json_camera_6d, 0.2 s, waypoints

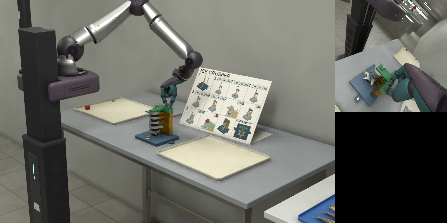R 5 -36 2279, 0 95 30, -84 -16 51, 0, tips 17 37 124, 17 59 125, 7 45 63, -10 43 56, -22 42 51. Base. Camera 813, 0 -95 -30
{"arm": {"position": [0.005, -0.036, 2.279], "rotation": [-0.536, 0.249, -0.807, -0.844, -0.162, 0.511], "gripper": 0.000, "thumb": [0.017, 0.037, 0.124], "index": [0.017, 0.059, 0.125], "middle": [0.007, 0.045, 0.063], "ring": [-0.010, 0.043, 0.056], "little": [-0.022, 0.042, 0.051]}, "base": [0.000, 0.000, 0.000]}

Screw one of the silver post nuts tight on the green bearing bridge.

{"arm": {"position": [0.006, -0.033, 2.280], "rotation": [-0.529, 0.252, -0.811, -0.849, -0.158, 0.505], "gripper": 0.000, "thumb": [0.018, 0.052, 0.118], "index": [0.019, 0.043, 0.119], "middle": [0.007, 0.045, 0.063], "ring": [-0.010, 0.043, 0.055], "little": [-0.021, 0.042, 0.051]}, "base": [0.000, 0.001, 0.000]}
